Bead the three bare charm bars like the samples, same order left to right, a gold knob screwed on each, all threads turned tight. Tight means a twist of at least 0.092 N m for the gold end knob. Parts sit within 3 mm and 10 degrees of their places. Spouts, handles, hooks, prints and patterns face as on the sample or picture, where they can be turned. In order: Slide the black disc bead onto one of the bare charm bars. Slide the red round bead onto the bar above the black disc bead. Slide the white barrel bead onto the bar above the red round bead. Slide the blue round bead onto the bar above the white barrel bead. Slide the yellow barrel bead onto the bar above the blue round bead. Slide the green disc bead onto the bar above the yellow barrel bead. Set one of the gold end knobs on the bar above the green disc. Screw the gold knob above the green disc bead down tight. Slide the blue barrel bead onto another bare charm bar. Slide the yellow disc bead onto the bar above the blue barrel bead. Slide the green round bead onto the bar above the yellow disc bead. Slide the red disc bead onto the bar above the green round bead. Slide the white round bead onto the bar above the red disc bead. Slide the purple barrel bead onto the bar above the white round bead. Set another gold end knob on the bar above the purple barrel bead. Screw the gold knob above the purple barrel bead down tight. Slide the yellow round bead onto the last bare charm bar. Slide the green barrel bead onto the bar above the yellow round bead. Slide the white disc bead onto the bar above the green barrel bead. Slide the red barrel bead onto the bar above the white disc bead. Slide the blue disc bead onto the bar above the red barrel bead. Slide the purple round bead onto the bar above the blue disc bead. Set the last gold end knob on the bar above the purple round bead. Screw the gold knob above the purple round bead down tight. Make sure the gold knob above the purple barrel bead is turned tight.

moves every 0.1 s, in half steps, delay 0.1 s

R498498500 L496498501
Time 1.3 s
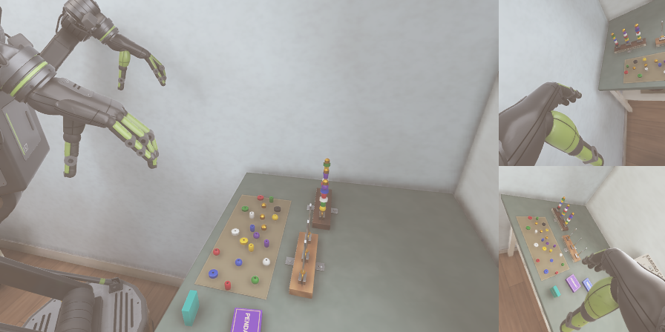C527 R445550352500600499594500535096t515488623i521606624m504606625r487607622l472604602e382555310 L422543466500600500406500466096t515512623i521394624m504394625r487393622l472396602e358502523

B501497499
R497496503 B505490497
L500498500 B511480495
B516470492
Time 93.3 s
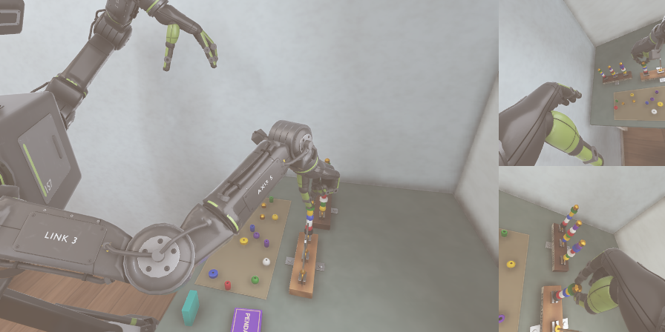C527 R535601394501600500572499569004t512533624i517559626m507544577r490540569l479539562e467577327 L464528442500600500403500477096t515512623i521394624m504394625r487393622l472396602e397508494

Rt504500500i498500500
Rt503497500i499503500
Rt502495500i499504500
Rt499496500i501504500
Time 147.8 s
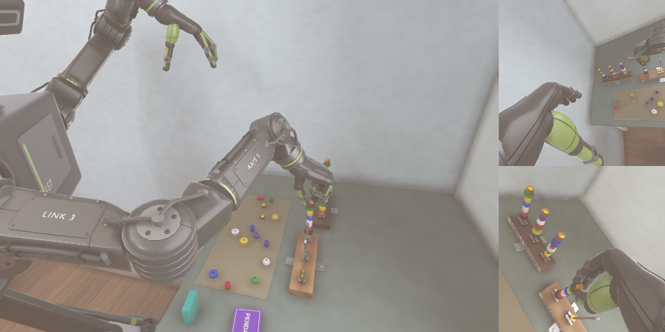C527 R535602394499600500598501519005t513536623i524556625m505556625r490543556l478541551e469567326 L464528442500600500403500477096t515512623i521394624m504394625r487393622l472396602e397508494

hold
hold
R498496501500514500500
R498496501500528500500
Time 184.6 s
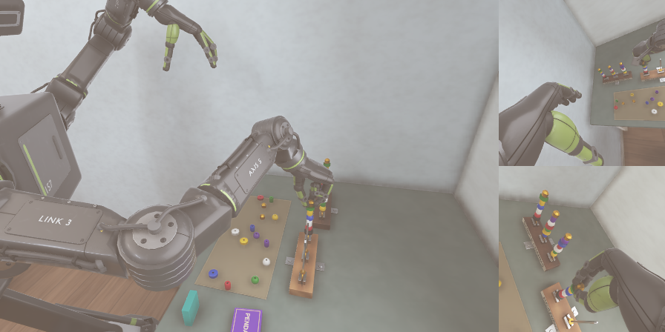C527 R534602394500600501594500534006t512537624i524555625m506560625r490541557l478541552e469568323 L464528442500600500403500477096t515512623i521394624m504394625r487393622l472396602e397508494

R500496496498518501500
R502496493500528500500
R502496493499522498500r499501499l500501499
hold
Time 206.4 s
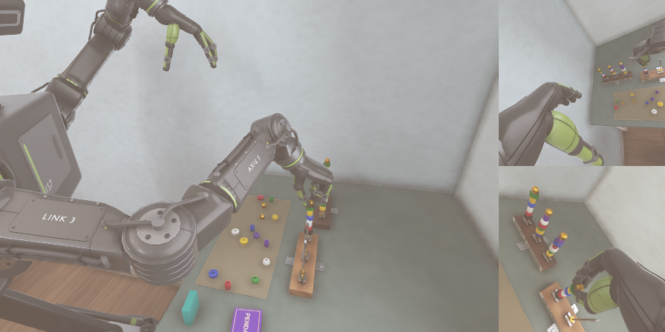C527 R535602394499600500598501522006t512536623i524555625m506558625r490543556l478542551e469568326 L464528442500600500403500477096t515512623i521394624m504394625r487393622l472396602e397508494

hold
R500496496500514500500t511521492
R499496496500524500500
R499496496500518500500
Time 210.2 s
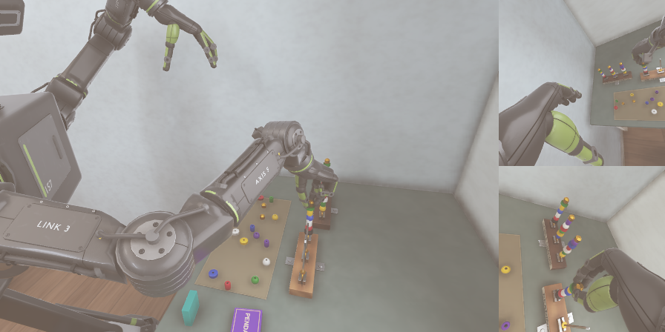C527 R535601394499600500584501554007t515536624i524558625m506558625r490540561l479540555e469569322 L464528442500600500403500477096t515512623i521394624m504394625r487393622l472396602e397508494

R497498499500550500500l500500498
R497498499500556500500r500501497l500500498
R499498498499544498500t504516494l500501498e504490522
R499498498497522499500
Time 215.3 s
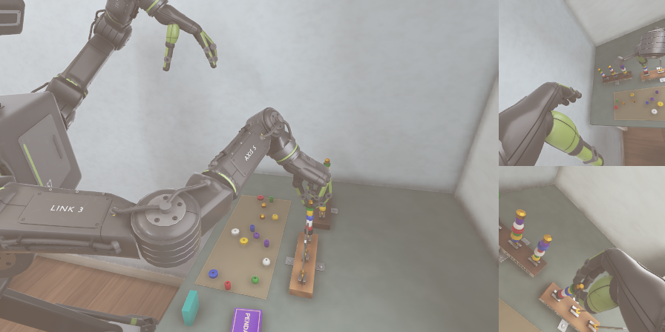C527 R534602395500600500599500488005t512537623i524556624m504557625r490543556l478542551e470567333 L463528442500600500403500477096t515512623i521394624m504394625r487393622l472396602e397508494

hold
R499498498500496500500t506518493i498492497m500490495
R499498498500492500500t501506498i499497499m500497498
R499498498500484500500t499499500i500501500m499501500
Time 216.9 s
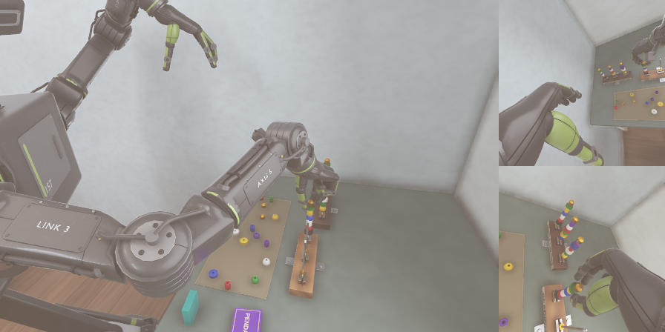C527 R535601394500600500578500562020t515529625i524564626m506564626r490541565l478539559e469569322 L464528442500600500403500477096t515512623i521394624m504394625r487393622l472396602e397508494

Rt500506500i500493500m500495500
Rt500505500i500493500m500495500
R497498499t500501500i500493500m500495500
Rt500505498i499496498m500497498
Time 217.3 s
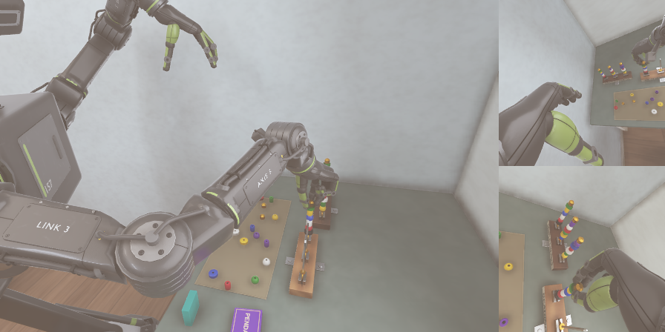C527 R535601394500600500578500562010t515534625i524557627m506559626r490540566l479539560e469569322 L464528442500600500403500477096t515512623i521394624m504394625r487393622l472396602e397508494

Rt502516494i498492496m500493496r500500498l500501498
Rt503526489i497488494m499489494r500500497l501500497
Rt503527488i497487494m499488494r500500497l501500497
Rt503526489r500500497l501501497
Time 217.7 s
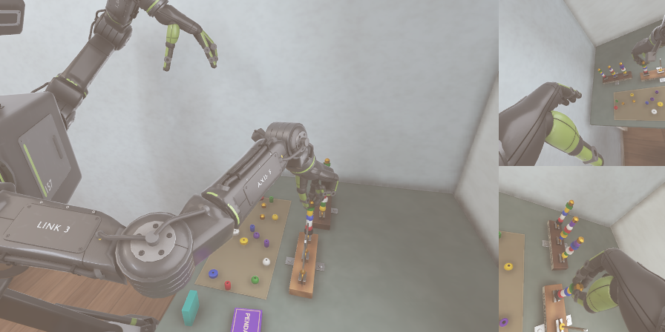C527 R535602394500600500578500562006t515536624i524556625m506558625r490540563l479539557e469570322 L464528442500600500403500477096t515512623i521394624m504394625r487393622l472396602e397508494

Ri497487494r500500497l501500497
Rr500500497l500500498
R499496498501504502500r500500497l500500498
R497496499500524500500
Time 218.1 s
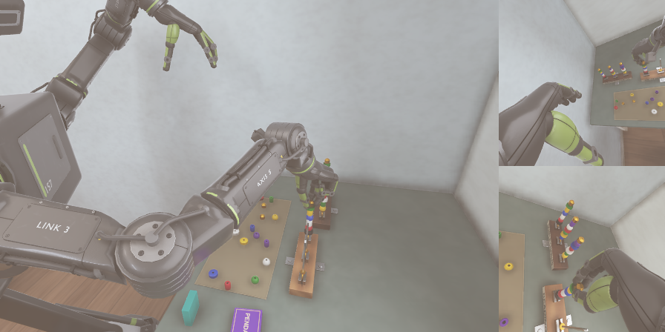C527 R535602394499600500579500561006t515536624i524556625m505558625r490540560l479539554e469570322 L464528442500600500403500477096t515512623i521394624m504394625r487393622l472396602e397508494

R497496499500544500500r500501497l500501498e502490506
R499496498500554500500
R499496498500552500500
R499496498500532500500i497488495r500501499l500501499
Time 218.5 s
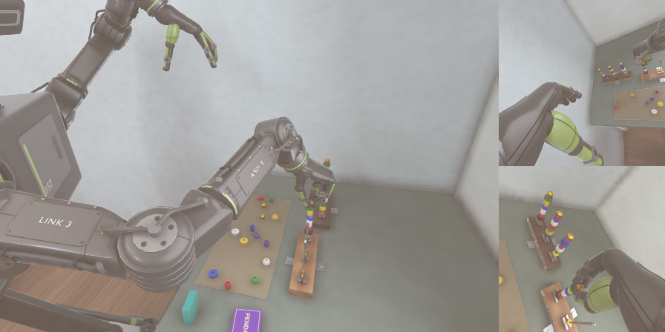C527 R534602394500600500595500530006t512536624i524555625m505559625r490541557l478540552e469568324 L464528442500600500403500477096t515512623i521394624m504394625r487393622l472396602e397508494

R499496496500512500500
Rt509525489m500487494r500501499l500501499
R500496496
hold
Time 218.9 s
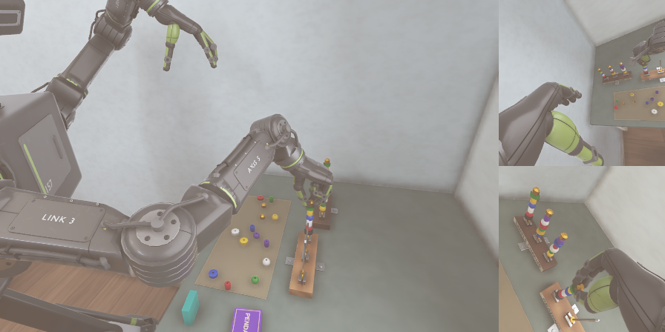C527 R535602394500600500597500525006t512536624i524555625m506559625r490542556l478541551e469568325 L464528442500600500403500477096t515512623i521394624m504394625r487393622l472396602e397508494

R499496496500502500500r499501499
R499496496500516500500
R499496496500526500500
R500496496500520500500
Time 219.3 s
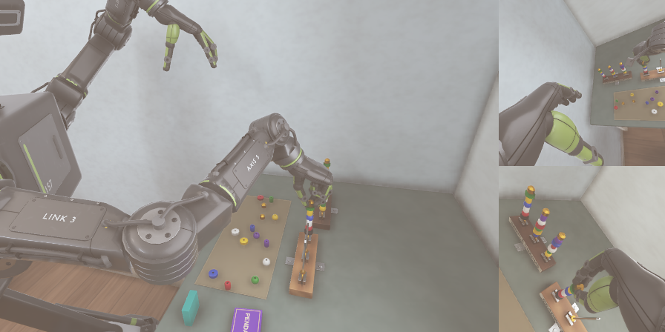C527 R534602394500600500599500515006t511537623i524555625m506559625r490543556l478542551e469568327 L464528442500600500403500477096t515512623i521394624m504394625r487393622l472396602e397508494

Rt510525489
hold
hold
R500496496501508502500t512526489i497488495
R500496496501516502500
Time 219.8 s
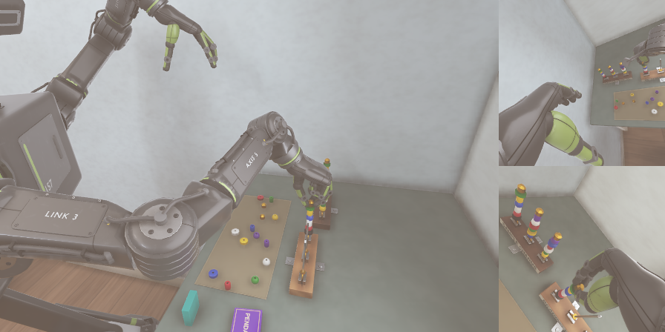C527 R535602394500600500599500511006t511537623i524555625m506559625r490543556l478542551e469568328 L464528442500600500403500477096t515512623i521394624m504394625r487393622l472396602e397508494

R499496496500512500500
hold
R500496494
Rt512526489m499485493
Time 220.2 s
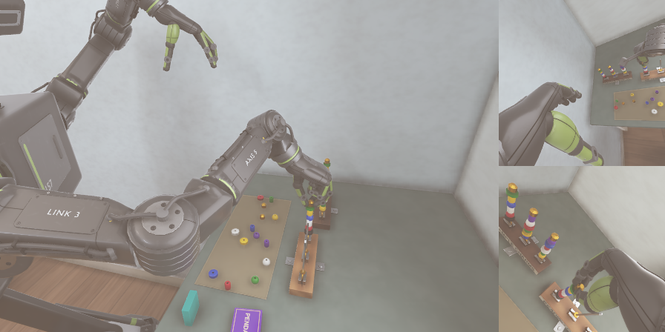C527 R534602395500600500600500504005t514537624i524554625m506560625r490543556l478542551e469568329 L464528442500600500403500477096t515512623i521394624m504394625r487393622l472396602e397508494

R499498496
Rt494518492m499486494
Rt492511495
Ri498487495
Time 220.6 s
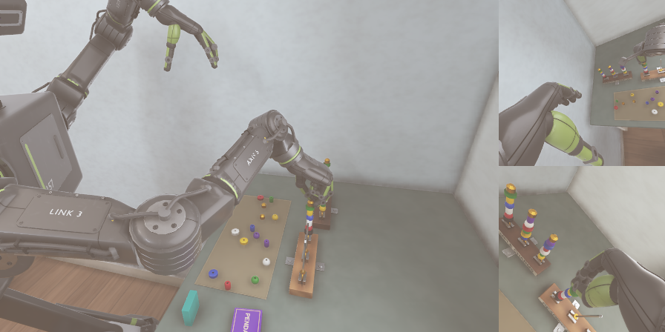C527 R535602395500600500600500504000t526550619i523555625m506556624r490543556l478542551e470568329 L464528442499600500403499477096t515512623i521394624m504394625r487393622l472396602e397508494

Rt495511495
R492498495500496500500t494505497i498490496m500492496r500500501l500500501
R493498494499492503500t492492502i499499498m500500499r500499504l500500503
R493498494499486503500t490480505i500507500m500508501r500498508l500499505
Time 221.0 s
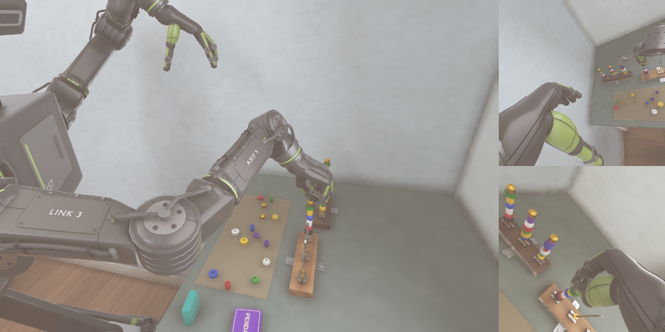C527 R535602395500600500600500506000t527550619i524557626m506556625r490542556l478542551e470568329 L464528442500600500403500477096t515512623i521394624m504394625r487393622l472396602e397508494

R493498494500478500500t489476505i500509501m500509501r500499505l501498507
R493500492501458502500t487474505i500507501m501508501l501498505
R497504493501436502500t488482502m500503500r500500502
R501502497500424500500t497496501
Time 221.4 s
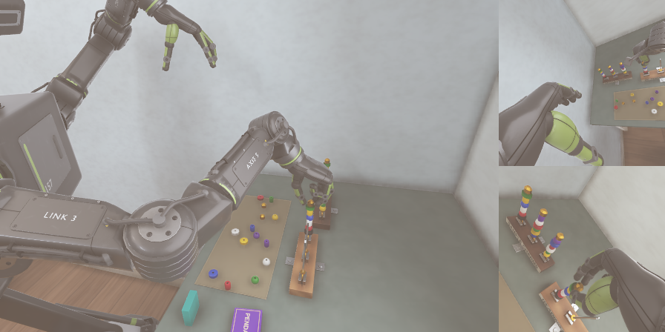C527 R534601394499600500596501529025t515526624i524566626m506566626r490541562l478539558e469569324 L463528442500600500403500477096t515512623i521394624m504394625r487393622l472396602e397508494

R500500500500422500500t501503500m500499500r500500502l501500501
R498498501502448499500t503506500i500499499r500500502
R496496501502480499500
R496496500500496500500
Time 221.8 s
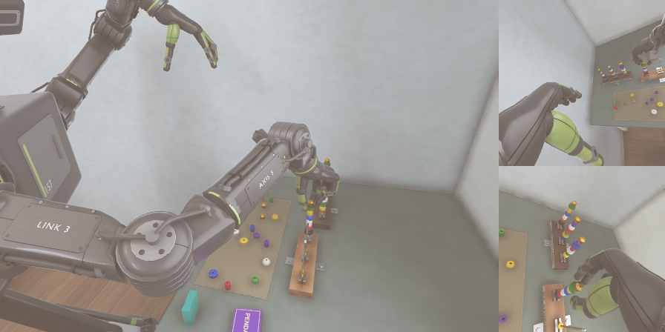C527 R535602394499600500573500568024t514527624i524565626m506565625r490541565l479539560e469569322 L464528442499600500403499477096t515512623i521394624m504394625r487393622l472396602e397508494

R497496499t500501500
Rt500501500
Rt500504500i500497500m500496500
Rt500505500i500495500m500495500
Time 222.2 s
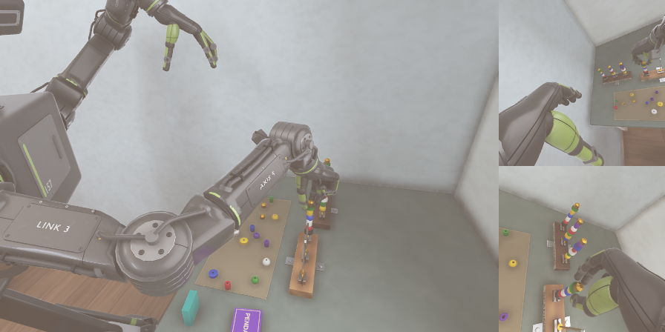C527 R535601394499600500573501568021t515529625i524564625m506564626r490541566l479539560e469569322 L464528442500600500403500477096t515512623i521394624m504394625r487393622l472396602e397508494

Rt500505500m500494500
R497498499t500505500i499495500m500494500
Rt500505500i500495500m500494500
Rt500501500i500495500m500499499
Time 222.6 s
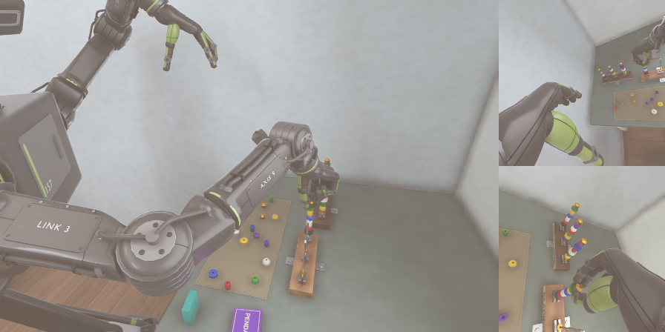C527 R535601394499600500573500568011t515534625i524559626m506559627r490541566l479539560e469569322 L464528442500600500403500477096t515512623i521394624m504394625r487393622l472396602e397508494

Rt500505498i500498499m500496498
Rt501510497i499497498m500494497r500500499l500500498
Rt501511496i498496498m499493497r500500497
Rt501512497m499492497l500500497
Ri499495499m499491497r500500497
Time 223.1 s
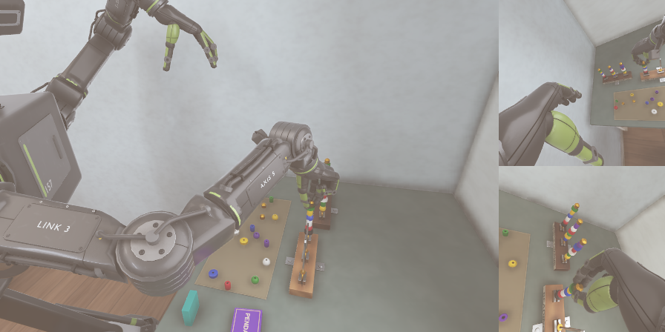C527 R535601394499600500573500568009t515535624i523558625m506559626r490541563l479539558e469569322 L464528442500600500403500477096t515512623i521394624m504394625r487393622l472396602e397508494

Rt502513496i499494498r500501497l500500498
Rt502514495m500490496l500501498
R499500498500518500500t502515495i499494498r500501498
R499500498500542500500t502517494i499493497m500489495l501501498
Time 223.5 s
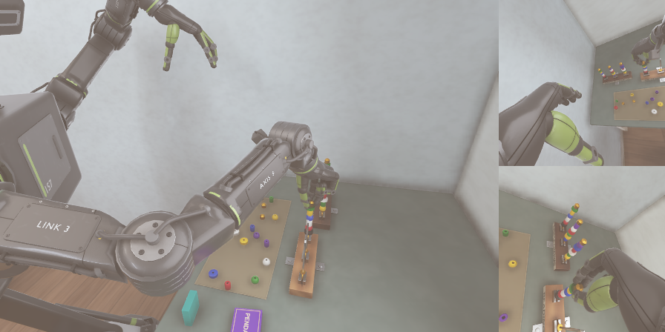C527 R535601394499600500576500565008t515535624i524557625m507559626r490541560l478540555e469569322 L464528442500600500403500477096t515512623i521394624m504394625r487393622l472396602e397508494

R499498496500554500500e503492507
R497498499500554500500t503519493i498492497r500500498
R499498498499536498500
Rt506521492m498488494r500501498l500501499
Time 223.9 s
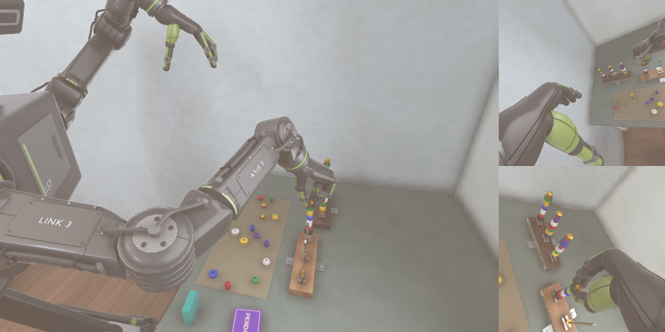C527 R535601394500600500594500534007t512535624i524556625m507558626r490542559l479541554e469568324 L464528442500600500403500477096t515512623i521394624m504394625r487393622l472396602e397508494

R499498496500504500500
Rt507523491i498492497m499487494l500501499
Rt507524490i497491496m500487494r500501499l500500499
hold
R499498498498512501500
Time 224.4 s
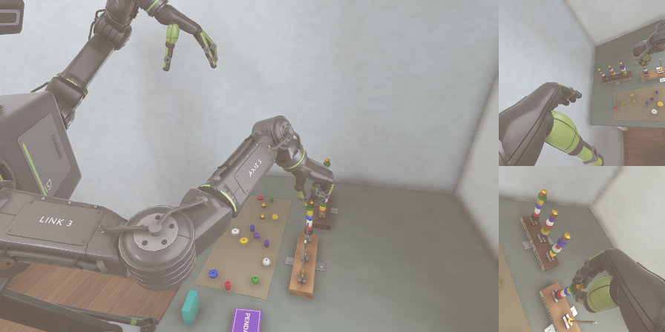C527 R535601394500600500594500533006t513536624i524556625m506558625r490543557l478542552e469569324 L464528442500600500403500477096t515512623i521394624m504394625r487393622l472396602e397508494

R499498498498524501500
R499498498500522500500t508524491i498489496r500500499l500500499
hold
hold
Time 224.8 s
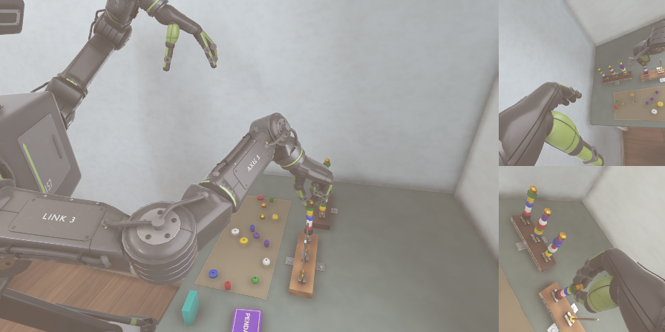C527 R535601394500600500598500520006t512536624i524556625m506558625r490543556l478541551e469568326 L464528442500600500403500477096t515512623i521394624m504394625r487393622l472396602e397508494

hold
R499498498500496500500t508521492i497491496m499489495
R499498498500492500500t504509497i499496498m500495498
R499498498501486502500t500499500i500501500m500501500
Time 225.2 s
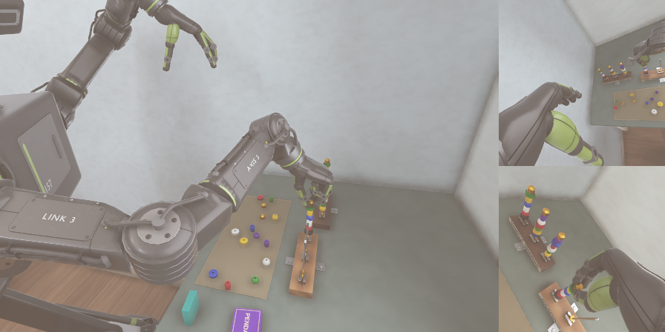C527 R535601394500600500597500523006t512536624i524556625m506558625r490543556l478541551e469568326 L464528442500600500403500477096t515512623i521394624m504394625r487393622l472396602e397508494

R499498498501476502500t500497500i500503500m500503500
R499498498500456500500t500496500i500504500m500505500
R497498499500442500500t501493500i500507500m500508500r500498503l500499503
R497498499502460499500t502495500i499506500m500505500r500497504
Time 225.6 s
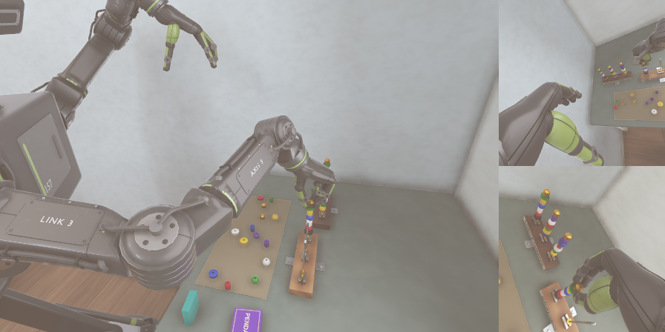C527 R535601394499600499589501546014t512532624i525560625m506562625r490543556l478541551e469569323 L464528442500600500403500477096t515512623i521394624m504394625r487393622l472396602e397508494

R497498499t502497500r500498506l501498506
Rt502500500
R497496499500500500500r500500502l500500503
Rr500500502l500500502
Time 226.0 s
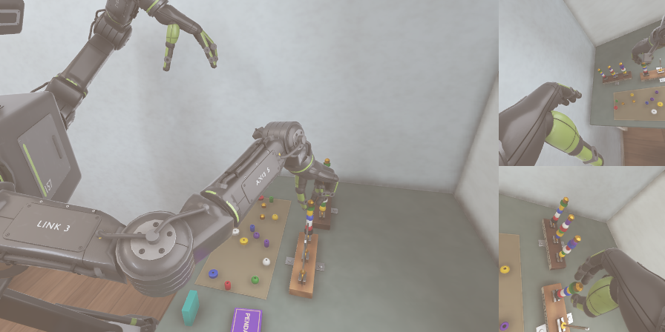C527 R535601394499600500582500557022t515528624i524565625m506566625r490540563l478539557e469569322 L464528442500600500403500477096t515512623i521394624m504394625r487393622l472396602e397508494

Rt500505500i500497501m500495500r500500504l501500502
R496498501
Rt500505500i500496500m500495500
R496498500t500504500i500494500m500495500
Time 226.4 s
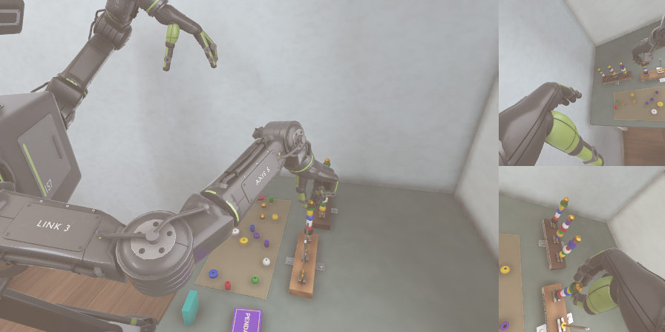C527 R535601394499600500583500556014t515533624i524562626m506561625r490540566l479539559e469569322 L464528442500600500403500477096t515512623i521394624m504394625r487393622l472396602e397508494

Rt500504500i500494500m500495500
Rt501500500i500494500m500500499
R497498499t500502499i500498499m500497498
Rt501511497i499495498m500494497r500500498l500500499
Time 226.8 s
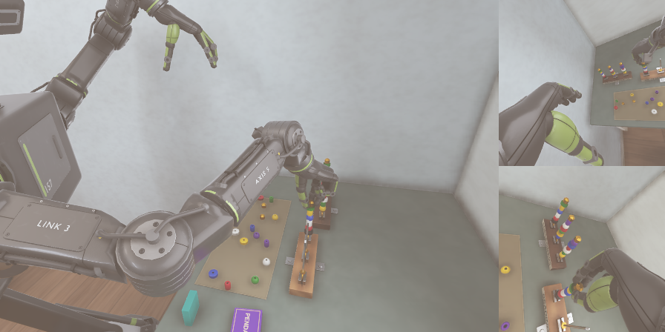C527 R535601394499600500582500557010t515534625i524558626m506560625r490540566l479539559e469569322 L464528442500600500403500477096t515512623i521394624m504394625r487393622l472396602e397508494

Rt502518494i498492497m500490497r500500497l500500497
Ri498492497m500491496
Ri498492497m499490496r500500497l501500497
Rr500500497
R497496499500504500500t501517494l500501498
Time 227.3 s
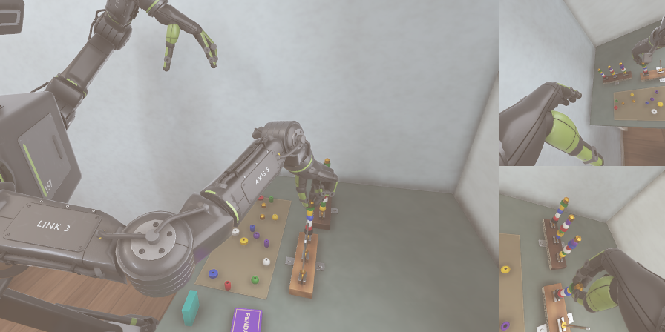C527 R535601394500600500582500557007t515536624i524557625m506559625r490540562l479539556e469569322 L464528442500600500403500477096t515512623i521394624m504394625r487393622l472396602e397508494

R497496499500522500500r500500497l500500498
R497496499500544500500e504488511
R497496499500554500500i498492497r500500497l500501498
R497496499500552500500
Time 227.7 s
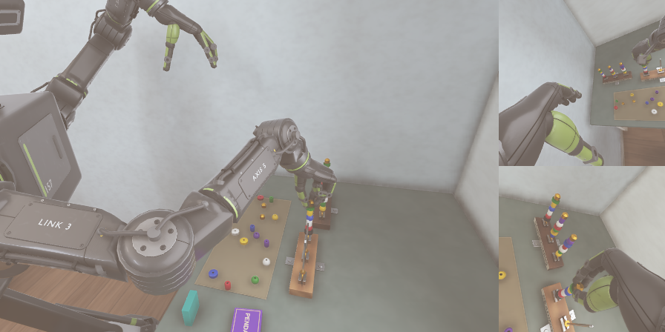C527 R534601394499600500593501537007t513536624i524557625m506559625r491540559l479540554e469568324 L464528442500600500403500477096t515512623i521394624m504394625r487393622l472396602e397508494

R499496498500532500500
Rt506517494m500489495r499501499l500501499
R499496496500502500500t508520493i498492497m500488495
Rt508522491i498491496m500486494l500501499
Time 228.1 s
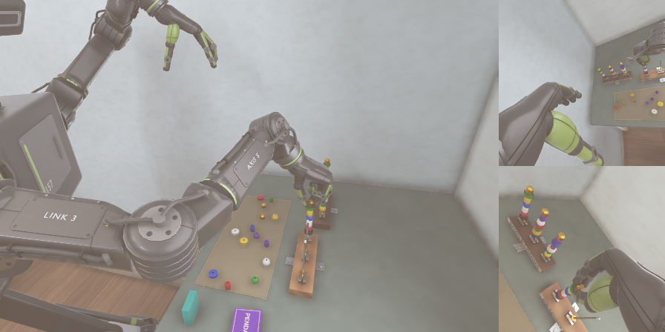C527 R534601394499600500598501519006t512536624i524556625m506559626r490541557l478541552e469568326 L464528442500600500403500477096t515512623i521394624m504394625r487393622l472396602e397508494

R499496496500502500500t508523490i498490496r500501499
R499496496500514500500
R499496498500526500500m498486493r500501499
R499496498500520500500
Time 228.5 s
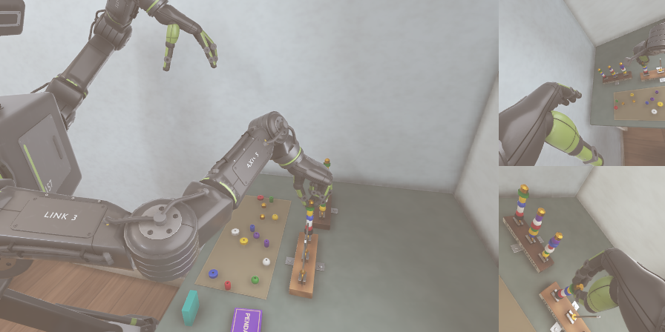C527 R535601394499600500600501509006t512536624i525555625m507559626r490542556l478542551e470567328 L464528442500600500403500477096t515512623i521394624m504394625r487393622l472396602e397508494

Rt509523490r500502499
hold
hold
R499496496500514500500t510523490i497491496
R499496496500526500500
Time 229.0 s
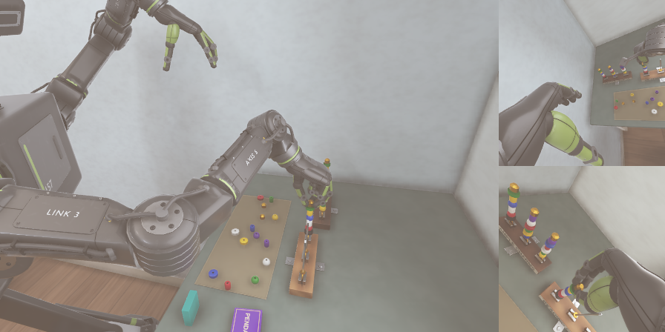C527 R534602394499600500600501505005t512537623i525555625m505558625r490543556l478542551e470567329 L464528442500600500403500477096t515512623i521394624m504394625r487393622l472396602e397508494

R499494498500520500500t510523491i496489496m501489496
hold
hold
Rt511523491i497488495m499487494
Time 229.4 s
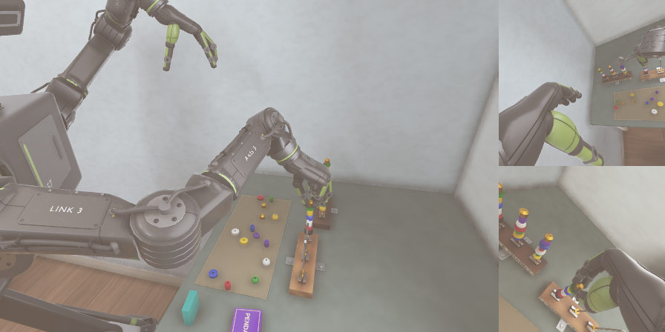C527 R534601394499600500600501493006t512537624i524557626m506558626r490543556l478542551e470567331 L464528442500600500403500477096t515512623i521394624m504394625r487393622l472396602e397508494

hold
Rt510524490m499489494
Ri496486494m501492496
hold
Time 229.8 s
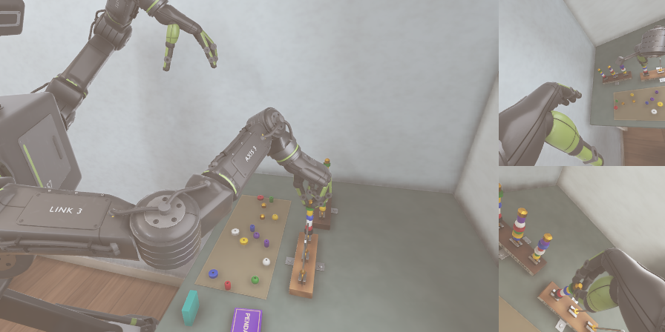C527 R535601394499600500600501493005t514537624i525558626m506555624r490543556l478542551e470567331 L464528442500600500403500477096t515512623i521394624m504394625r487393622l472396602e397508493

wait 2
R499496503500496500500t505512496i498492497m500496498
R499496503500492500500t499500500i500499500m499500500
R499496503500484500500t500498500i500502500m500502500
R497496503500476500500t500497500i500504500m500505500
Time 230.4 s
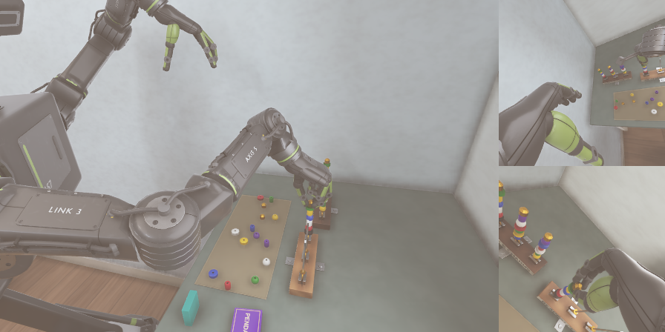C527 R535601394499600499600501497008t513535624i525559626m506555625r490543556l478542551e470567330 L464528442500600500403500477096t515512623i521394624m504394625r487393622l472396602e397508493

R496496501502464499500t501493499i500508499m501509500r500499502l500499501
R496498500502454499500t502493499i499506499m500509500r500496504l501498505
R497500499500450500500t501496500m500507500r500499505l500499503
R499498498500452500500i499500500m500502501r500499503l501498503
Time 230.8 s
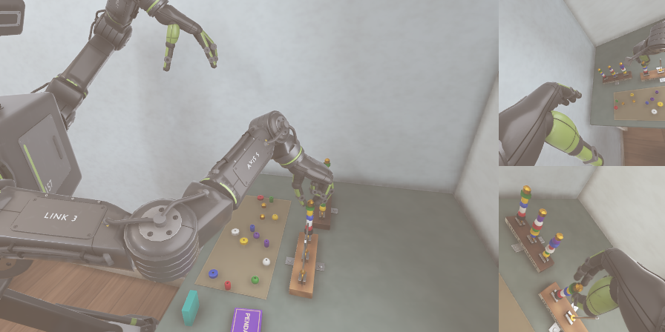C527 R534601394500600500596501526023t515528623i524566625m506565625r490541559l479540554e469568325 L464528442500600500403500477096t515512623i521394624m504394625r487393622l472396602e397508494

R499498498500470500500t500501501r500501504l501498503
Ri500499500
R497498499m500499500r500501503l500500502
Rr500500502l500500502
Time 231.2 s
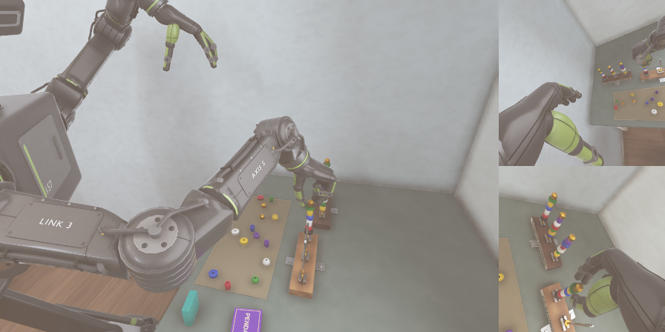C527 R535601394500600499590501543022t515528625i523565625m506566626r490542563l479539558e469569323 L464528442500600500403500477096t515512623i521394624m504394625r487393622l472396602e397508494

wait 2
Rr500499501
R497500497l500501501
Re501492497
hold
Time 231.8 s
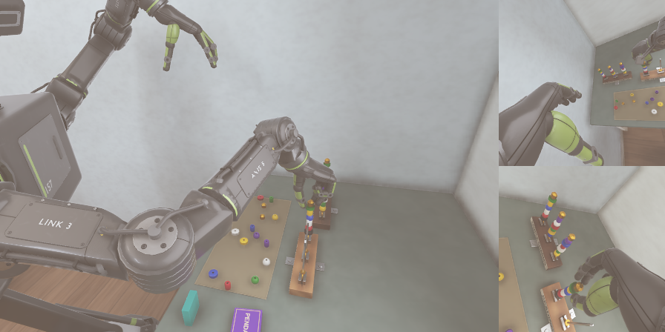C527 R534602394500600499590501543022t515528625i523565625m506565626r490540566l479539560e469568323 L464528442500600500403500477096t515512623i521394624m504394625r487393622l472396602e397508494

hold
hold
R498498501t500506500i500496500m500495500
R500498500503500501500
R500498500t500506500i500495500m500494500
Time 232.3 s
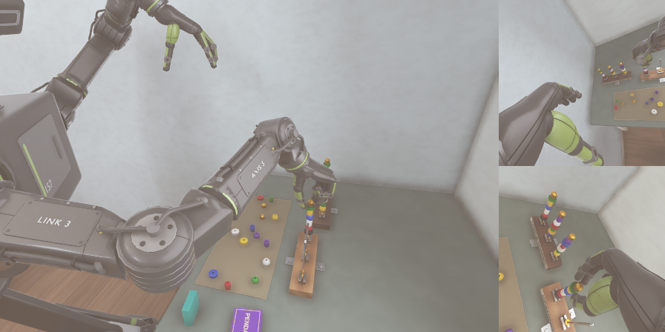C527 R535601394499600500590501543017t515531625i524563625m506563626r490540566l479539560e469568323 L464528442500600500403500477096t515512623i521394624m504394625r487393622l472396602e397508494

Rt500505500i500495500m500494500
Rt500500499i500495500m500494500
Rt500500499i500495500m500499499
Rt501508498i500498499m500496498l500500499
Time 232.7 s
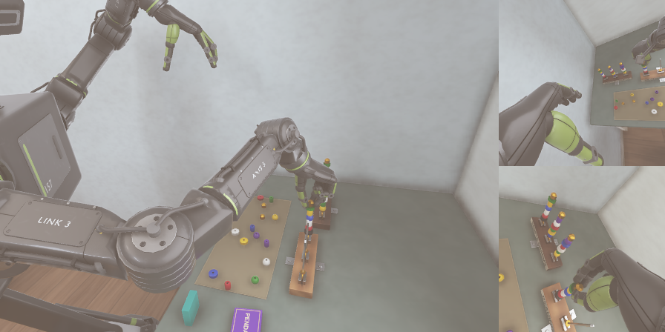C527 R535601394499600501590501543010t515533624i524558626m506559626r490540566l479539560e469568323 L464528442500600500403500477096t515512623i521394624m504394625r487393622l472396602e397508494

Rt502519494i499494497m500492495r500500498l500500498
Rt502522492i498493496m499490495r500500497l501500497
Rt502521493m499489495
Rt502520493r500500497l501501497
R497496499500504500500r500500497
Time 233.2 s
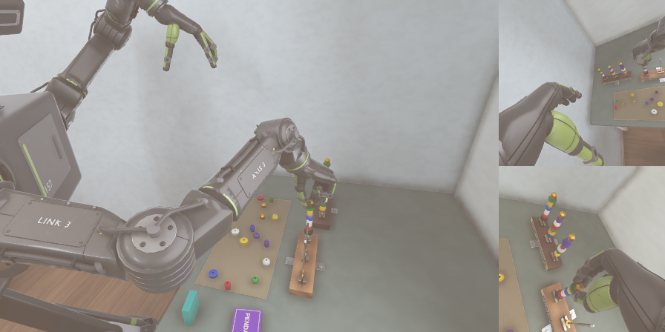C527 R535602394499600500590501543008t515536624i524557625m506559626r491540563l479539557e469568322 L464528442500600500403500477096t515512623i521394624m504394625r487393622l472396602e397508494

R497496499500522500500m500488495l500500498
R500498500500544500500t502519493r499500497l500500498
R500498500500554500500
R499496498500552500500t504521493i499492498m499487494r500501497l500501498
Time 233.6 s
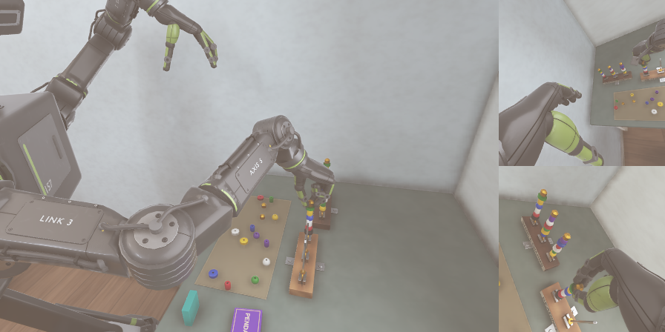C527 R535601394499600501597500523008t513536624i523557624m507560626r490540559l479540554e469568326 L464528442500600500403500477096t515512623i521394624m504394625r487393622l472396602e397508494

R499496498498532501500t506519493i499494498r500501498l500501498
R499498498498512501500t507521492i499494498m498486493
R499498496t508524490i498493497m498484492r500501499l500501498
Rt509526489i498492497m499484492
